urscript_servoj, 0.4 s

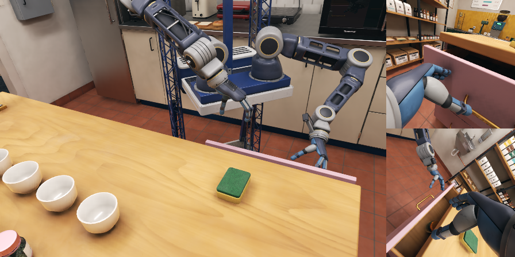R joints 87 47 85 128 -32 29 -37, 577 -191 1008, 0 -1 -100, 65 76 -1, 72, tips 13 -3 105, 18 82 106, 4 82 106, -10 82 102. L joints 60 101 63 119 -2 -23 -31, 689 13 811, 12 -86 -50, -99 -14 0, 81, tips 13 10 103, 16 -86 105, 4 -90 105, -10 -90 102. Torso joints 545. Camera 1257 -500 1456, -81 20 -56, 29 96 -7
servoj([1.5250, 0.8136, 1.4846, 2.2394, -0.5538, 0.5024, -0.6416]) # right
rq_move(26) # right
set_thumb([0.013, -0.003, 0.105]) # right
set_index([0.018, 0.082, 0.106]) # right
set_middle([0.004, 0.082, 0.106]) # right
set_ring([-0.010, 0.082, 0.102]) # right
servoj([1.0552, 1.7557, 1.1081, 2.0834, -0.0419, -0.4056, -0.5476]) # left
rq_move(0) # left
set_thumb([0.013, 0.010, 0.103]) # left
set_index([0.016, -0.086, 0.105]) # left
set_middle([0.004, -0.090, 0.105]) # left
set_ring([-0.010, -0.090, 0.102]) # left
set_torso([0.545])

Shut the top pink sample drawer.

servoj([1.5381, 0.8185, 1.4945, 2.2339, -0.5498, 0.5195, -0.6499]) # right
set_index([0.018, 0.083, 0.105]) # right
servoj([0.8560, 1.7754, 1.1769, 1.9191, 0.0315, -0.4215, -0.5552]) # left
set_thumb([0.012, 0.011, 0.103]) # left
set_index([0.021, -0.094, 0.102]) # left
set_ring([-0.010, -0.090, 0.103]) # left
